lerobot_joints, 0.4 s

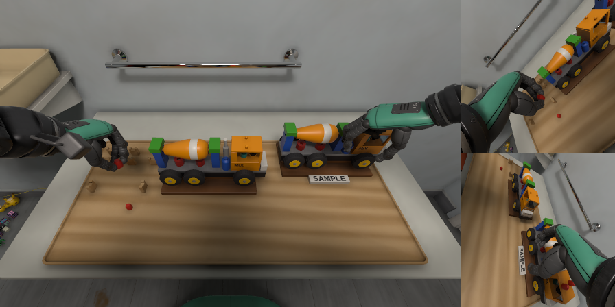R joints 60 88 -57 113 109 -56 -39, 439 -302 938, 1 -1 -100, 54 84 0, 50, tips 15 14 124, 23 79 125, 6 80 126, -10 40 66, -21 39 60. L joints 39 93 -37 141 62 -56 44, 399 246 944, -1 1 -100, -97 24 1, 3, tips 15 -39 124, 24 -62 126, 6 -53 124, -10 -43 56, -22 -41 51. Torso joints 245. Base. Head 0 43. Camera 135 0 1293, 64 0 -77, 0 -100 0
{"right_j1.pos": 60.3, "right_j2.pos": 87.5, "right_j3.pos": -57.4, "right_j4.pos": 113.5, "right_j5.pos": 108.8, "right_j6.pos": -55.8, "right_j7.pos": -39.2, "right_grip.pos": 52, "right_thumb_x.pos": 15.3, "right_thumb_y.pos": 14.3, "right_thumb_z.pos": 124.1, "right_index_x.pos": 23.5, "right_index_y.pos": 79.4, "right_index_z.pos": 125.4, "right_middle_x.pos": 6.1, "right_middle_y.pos": 79.6, "right_middle_z.pos": 125.6, "right_ring_x.pos": -9.8, "right_ring_y.pos": 40.0, "right_ring_z.pos": 66.1, "right_little_x.pos": -21.4, "right_little_y.pos": 39.3, "right_little_z.pos": 59.5, "left_j1.pos": 38.8, "left_j2.pos": 92.6, "left_j3.pos": -37.3, "left_j4.pos": 140.8, "left_j5.pos": 62.4, "left_j6.pos": -56.2, "left_j7.pos": 43.8, "left_grip.pos": 3, "left_thumb_x.pos": 15.1, "left_thumb_y.pos": -39.3, "left_thumb_z.pos": 123.5, "left_index_x.pos": 23.9, "left_index_y.pos": -62.0, "left_index_z.pos": 125.6, "left_middle_x.pos": 5.7, "left_middle_y.pos": -53.0, "left_middle_z.pos": 123.7, "left_ring_x.pos": -9.9, "left_ring_y.pos": -43.1, "left_ring_z.pos": 55.8, "left_little_x.pos": -21.6, "left_little_y.pos": -41.3, "left_little_z.pos": 51.1, "t1.pos": 245.1, "forward.pos": 0.0, "left.pos": 0.0, "turn_left.pos": 0.0, "pan.pos": 0.0, "tilt.pos": 43.0}

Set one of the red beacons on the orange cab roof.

{"right_j1.pos": 60.2, "right_j2.pos": 87.5, "right_j3.pos": -57.5, "right_j4.pos": 113.4, "right_j5.pos": 108.9, "right_j6.pos": -55.7, "right_j7.pos": -39.4, "right_grip.pos": 52, "right_thumb_x.pos": 15.4, "right_thumb_y.pos": 14.3, "right_thumb_z.pos": 124.1, "right_index_x.pos": 23.5, "right_index_y.pos": 79.4, "right_index_z.pos": 125.3, "right_middle_x.pos": 6.1, "right_middle_y.pos": 79.7, "right_middle_z.pos": 125.6, "right_ring_x.pos": -9.9, "right_ring_y.pos": 40.2, "right_ring_z.pos": 66.2, "right_little_x.pos": -21.1, "right_little_y.pos": 39.4, "right_little_z.pos": 59.7, "left_j1.pos": 49.2, "left_j2.pos": 57.4, "left_j3.pos": -43.6, "left_j4.pos": 133.7, "left_j5.pos": 47.2, "left_j6.pos": -83.2, "left_j7.pos": 46.1, "left_grip.pos": 0, "left_thumb_x.pos": 17.5, "left_thumb_y.pos": -56.4, "left_thumb_z.pos": 116.5, "left_index_x.pos": 20.9, "left_index_y.pos": -47.3, "left_index_z.pos": 120.4, "left_middle_x.pos": 5.7, "left_middle_y.pos": -51.0, "left_middle_z.pos": 121.8, "left_ring_x.pos": -10.1, "left_ring_y.pos": -43.4, "left_ring_z.pos": 55.5, "left_little_x.pos": -21.2, "left_little_y.pos": -41.3, "left_little_z.pos": 51.1, "t1.pos": 245.8, "forward.pos": 0.0, "left.pos": 0.0, "turn_left.pos": 0.0, "pan.pos": 0.1, "tilt.pos": 43.0}
